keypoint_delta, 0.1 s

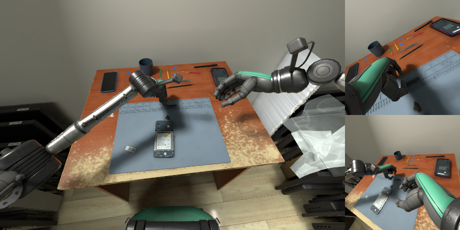R 152 323 309, -72 63 -27, -22 15 96, 32, tips 15 23 124, 21 70 126, 4 70 125, -13 70 122, -28 72 109. L -29 462 432, 25 97 2, 5 1 -100, 8, tips 18 -31 106, 18 -63 108, 6 -44 74, -10 -41 66, -22 -39 60. Base. Head 0 44. Camera 1258, 0 80 60, 100 0 0

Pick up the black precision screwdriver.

R500500500499498500500499500t500500500i500500500m500500500r500500499l500500500 L501511500502500497502500506t500500500i500500500m500500499r500500500l500500500 B500500500 E500500
